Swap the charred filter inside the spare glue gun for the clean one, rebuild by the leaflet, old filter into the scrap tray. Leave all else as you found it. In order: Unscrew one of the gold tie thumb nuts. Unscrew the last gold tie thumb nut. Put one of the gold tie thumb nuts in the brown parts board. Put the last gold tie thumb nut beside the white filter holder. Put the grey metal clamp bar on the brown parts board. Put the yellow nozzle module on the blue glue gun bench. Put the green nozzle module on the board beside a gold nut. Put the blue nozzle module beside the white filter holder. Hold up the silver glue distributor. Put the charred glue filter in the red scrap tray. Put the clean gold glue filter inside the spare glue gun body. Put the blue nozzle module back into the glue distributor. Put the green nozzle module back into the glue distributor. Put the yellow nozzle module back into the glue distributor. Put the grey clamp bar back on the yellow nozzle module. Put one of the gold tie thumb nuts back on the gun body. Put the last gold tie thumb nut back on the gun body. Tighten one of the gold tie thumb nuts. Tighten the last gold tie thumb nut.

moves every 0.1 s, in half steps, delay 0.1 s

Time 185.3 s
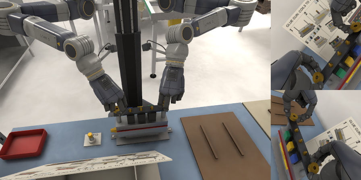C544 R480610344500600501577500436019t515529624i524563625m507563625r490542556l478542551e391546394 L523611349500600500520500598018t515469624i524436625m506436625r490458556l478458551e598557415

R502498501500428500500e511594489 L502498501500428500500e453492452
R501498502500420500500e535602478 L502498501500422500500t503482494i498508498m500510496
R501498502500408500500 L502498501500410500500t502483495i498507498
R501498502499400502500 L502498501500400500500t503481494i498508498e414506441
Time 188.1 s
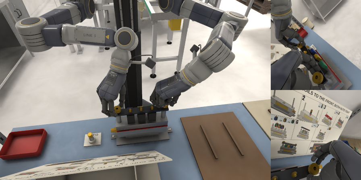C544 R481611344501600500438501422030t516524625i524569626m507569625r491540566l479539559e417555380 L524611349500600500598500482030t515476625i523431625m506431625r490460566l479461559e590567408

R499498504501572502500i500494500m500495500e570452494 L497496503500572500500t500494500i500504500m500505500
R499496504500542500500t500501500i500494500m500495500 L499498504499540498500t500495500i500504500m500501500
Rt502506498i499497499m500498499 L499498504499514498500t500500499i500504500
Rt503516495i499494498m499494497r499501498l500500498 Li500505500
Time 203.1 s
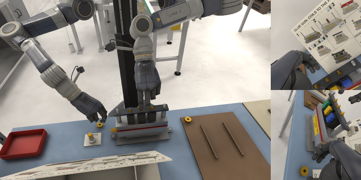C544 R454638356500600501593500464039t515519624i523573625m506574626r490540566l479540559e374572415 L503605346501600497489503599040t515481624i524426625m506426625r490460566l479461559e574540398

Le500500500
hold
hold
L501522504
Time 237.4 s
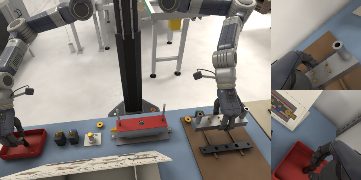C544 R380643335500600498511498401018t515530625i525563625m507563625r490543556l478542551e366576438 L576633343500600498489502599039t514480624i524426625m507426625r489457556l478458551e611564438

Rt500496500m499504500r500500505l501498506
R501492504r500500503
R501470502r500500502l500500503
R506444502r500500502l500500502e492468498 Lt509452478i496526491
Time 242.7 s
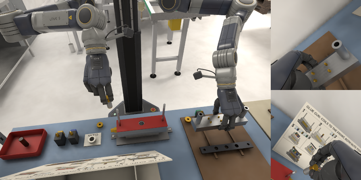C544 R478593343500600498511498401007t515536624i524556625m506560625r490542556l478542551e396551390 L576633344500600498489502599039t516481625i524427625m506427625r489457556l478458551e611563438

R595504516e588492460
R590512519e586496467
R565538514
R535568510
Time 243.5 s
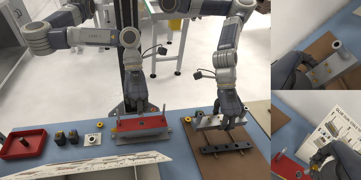C544 R502614346500600498511498401007t515536624i524556625m506560625r490542556l478542551e420558379 L576633343500600498489502599039t516481625i524427625m506427625r489457556l478458551e611564438

R499524504e502514501
hold
R497498503
hold
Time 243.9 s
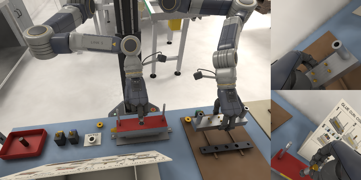C544 R502619346500600498511498401007t515536624i524556625m506560625r490542556l478542551e420562380 L576633344500600498489502599039t516481625i524427625m506427625r489457556l478458551e611563438

hold
Lt504451478
R495498503
hold
hold
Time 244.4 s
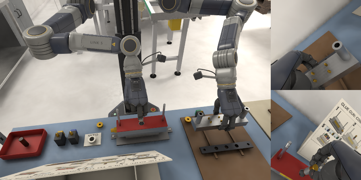C544 R502619346500600498511498401007t515536624i524556625m506560625r490542556l478542551e419562380 L576633344500600498489502599039t514481624i524427625m506426625r489457556l478458551e611563438

hold
R497500503
R497504503
R497508503
R499510502501502498500
R499510502
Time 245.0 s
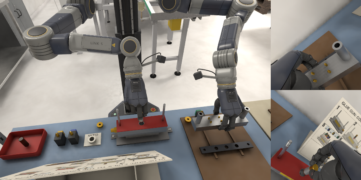C544 R502620346500600498511498401007t515536624i524556625m506560625r490542556l478542551e419563380 L576633344500600498489502599039t514481624i524427625m506426625r489457556l478458551e611563438

R499510504m499485492r500501500
R497508503
R497508503
R497510503
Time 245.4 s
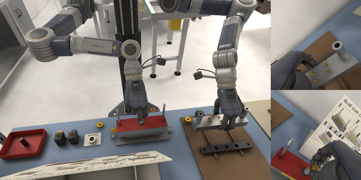C544 R502623346501600499510498401007t515536624i524556625m504560625r490543556l478542551e420565380 L576633343500600498489502599039t514481624i524427625m506426625r489457556l478458551e611563438

R499510504
R499510502
R498508501
R495506503
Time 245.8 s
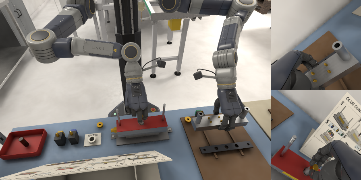C544 R502626346501600499510499401007t515536624i523556625m504560625r490543556l478542551e420566380 L576633344500600498489502599039t514481624i524427625m506426625r489457556l478458551e611563438

hold
hold
hold
R499512504
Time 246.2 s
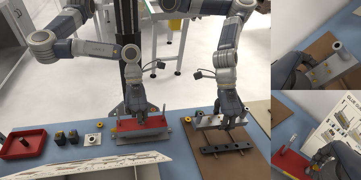C544 R502627346501600499510498401007t515536624i523556625m504560625r490543556l478542551e420567380 L576633344500600498489502599039t514481624i524427625m506426625r489457556l478458551e611563438

R501524504e506508500
R501526504
R497522503t502518493i498491496m501489495
R497514503t500506498i499497499m501496499
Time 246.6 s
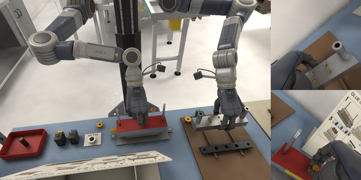C544 R503631347501600499510498401007t515536624i523556625m504560625r490543556l478542551e421568380 L576633343500600498489502599039t514481624i524427625m506426625r489457556l478458551e611563438

R498504501t500499500i500501500m500501500
Rt500498500i500502500m499502500
Rt500497500i500503500m499503500
R497500503t500496500i500504500m500504500
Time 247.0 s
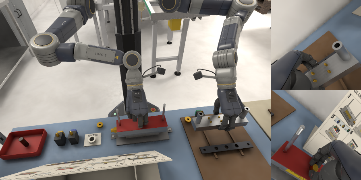C544 R502633347501600498510498401011t515534624i524558625m504562625r490543556l478542551e421570380 L576633344500600498489502599039t514481624i524427625m506426625r489457556l478458551e611563438

Rt500490500i500511500m501509500r500498503l500498504
Rt500490500i500509500m502507500r500497504l500499503
Rt500490500m502503500r500499505l501498506
Rt500492500r500499503l501500503
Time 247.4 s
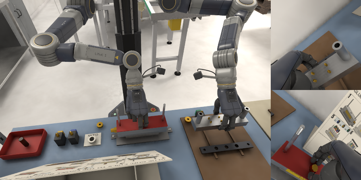C544 R502633347501600498510498401026t515527624i524567625m505569625r490541559l478540553e421570380 L576633344500600498489502599039t514481624i524427625m506426625r489457556l478458551e611563438

R497484503l500500503 L498482501
R497460503t500499500r500500502l500500502 L495462503
R498434501t500503500r500500502e497464495 L487440503
R498412501t500505500r500500502e502452494 L472424505
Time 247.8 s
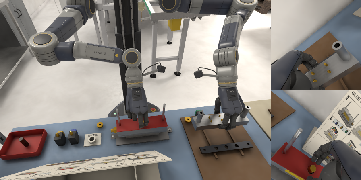C544 R502629347501600499510498401034t515520624i524569625m506569625r490540562l478540557e420568380 L576630343500600498489502599039t514481624i524427625m506426625r489457556l478458551e612562438

R495400503r500500502l501500501e495448496 L457416505
R491400504r500500502e494450498 L451416503
R469420500t500490500i500510500m500510500r500500502e473462507 L449420505e494476484
R433452496t500485500i500516500m500515500l500499501e441480519 L445424504e485460473
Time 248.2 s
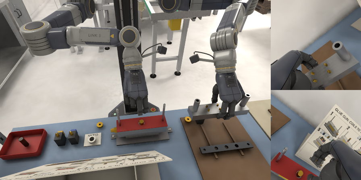C544 R502609347501600498510498401029t515525624i524569625m506569625r490540565l479540559e419557380 L569614344500600498489502599039t514481624i524427625m506426625r489457556l478458551e611553436

R406480495i500514500e417494531 L437436503e477454463
R398492495t500492500i500507500m500507500e410502540 L422450504e473468455
R398502495e413508547 L413470507e468480450
R402512496e417512552 L411484507e461484444
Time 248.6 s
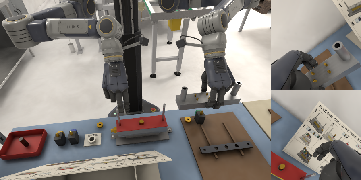C544 R484602345501600498510498401058t515510624i524584625m506583625r490540566l478539560e402554386 L555601344500600498489502599039t514481624i524427625m506426625r489457556l478458551e607545429

R405522497e425518556 L411492507e456492440
R408534496e432524558 L411494507e454494442
R412544495e440528560 L413494507e447494442
R414550497e448530560 L411494507e445494443
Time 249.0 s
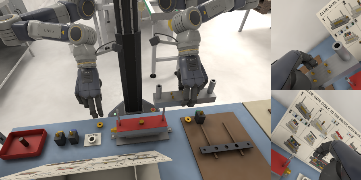C544 R463607344501600499510498401060t515509624i524584625m506584625r490540566l478539560e385558399 L535600345500600498489502599039t514481624i524427625m506426625r489457556l478458551e598543417

R416552498e454530562 L412494505e440494446
R416554496e461528560 L412494505e437496450
R418554496e468526557 L413496507e432500452
R422554497e474526555 L415502508e431504456
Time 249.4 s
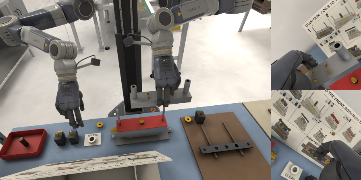C544 R444619342501600499510499401060t515509624i524584625m506584625r490540566l478539560e374564413 L515599346500600498489502599039t514481624i524427625m506426625r489457556l478458551e585542405

R438552498e485526541 L436514505e444508468
R466546501e494524521 L470528504
R491532502 L495526503
R501512502 L505510504
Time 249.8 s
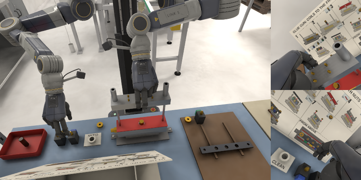C544 R430631341501600499510499401060t515509624i524584625m506584625r490540566l478539560e370570422 L501604346501600498489502599039t514481624i524427625m506426625r489457556l478458551e573543398

R503500503 L503498503
L501494504
hold
hold
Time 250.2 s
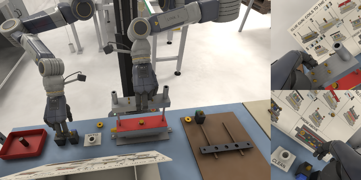C544 R430633341501600498510498401060t515509624i524584625m506584625r490540566l478539560e370571423 L501606346500600498489502599039t514481624i524427625m506426625r489457556l478458551e573545397

hold
R506498502 L506494502
hold
hold
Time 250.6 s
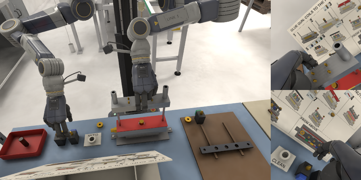C544 R430633341501600499510498401060t515509624i524584625m506584625r490540566l478539560e370571422 L501606346501600498489502599039t514481624i524427625m506426625r489457556l478458551e574545397

hold
L501498502
L501502502502500501500
L502504501
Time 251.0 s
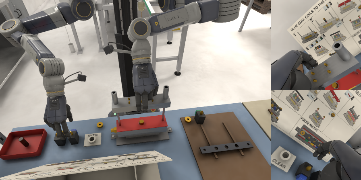C544 R431633341501600499510498401060t515509624i524584625m506584625r490540566l478539560e370571422 L502606346500600498489502599039t514481624i524427625m506426625r489457556l478458551e574545397

L501504502
L503502503
L503498503
hold
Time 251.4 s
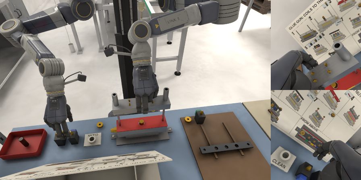C544 R431633341501600499510498401060t515509624i524584625m506584625r490540566l478539560e370571422 L502608346500600499489501599039t514481624i524427625m506426625r489457556l478458551e574546397

L499496502
L499496504
L500496506
L502496507
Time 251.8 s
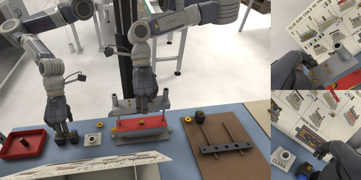C544 R431633341501600499510498401060t515509624i524584625m506584625r490540566l478539560e370571422 L501608346500600499489501599039t514481624i524427625m506426625r489457556l478458551e573546397

L503500503
hold
hold
L501494502
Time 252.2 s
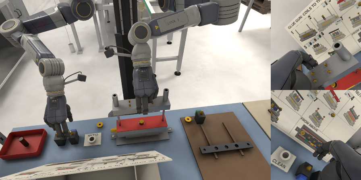C544 R431633341501600499510498401060t515509624i524584625m506584625r490540566l478539560e370571422 L502609346500600499489501599039t514481624i524427625m506426625r489457556l478458551e574547397

hold
hold
R501518502499498502500 L501514502
R503538503 L501534502
R503546503 L501544504e495520496
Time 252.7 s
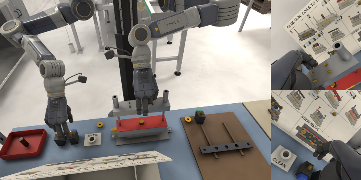C544 R431636341500600498511498401060t515509624i524584625m506584625r490540566l478539560e370572422 L502612346500600499489501599039t514481624i524427625m506426625r489457556l478458551e574548397

R501542502t500506500i500496500m500496500e506524500 L501544502e495522495
R501532502i500495500m500495500e507514498 L501544502e495526495
R503520503t500506500i500495500m500495500 L501544504e495528495
R501512504t500505500i500495500m500495500 L501540504e495526496
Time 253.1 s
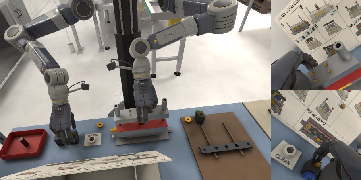C544 R431645341500600498511498401051t515514624i524580625m506580625r490540566l478539560e372577422 L502623346500600499489501599039t514481624i524427625m505426625r489457556l478458551e573553396

R501504502i500495500m500495500 L503532503t506451478i497527491e492520498
Rt500503500i500495500m500495500 L503526503e496518499
Rt500504500i500495500m500495500 L501522502t504461486i497521494m500519493e496514499
Ri500498500m500498500 L501512502t501486498i499507499m500507499e498508499
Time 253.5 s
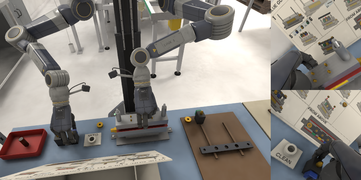C544 R431646341500600498511498401044t515516624i524575626m506575626r490540566l478539560e372579422 L502631346500600499489501599039t514481624i523427625m505426625r489457556l478458551e572558396

Rt501514498i499494499m500494498r500500498l501501498 L501502504t500501500i501499500m500499500e498502499
Rt502523495i499490498m500490497r500500497 Lt500502500i501498500m500498500e500500500
Rt502526494i499488497m500488496l501500497 Lt500502500i501497500m500497500
Rt502527493i499486497m500486496r500500497l501500497 Lt500503500i500496500m500496500
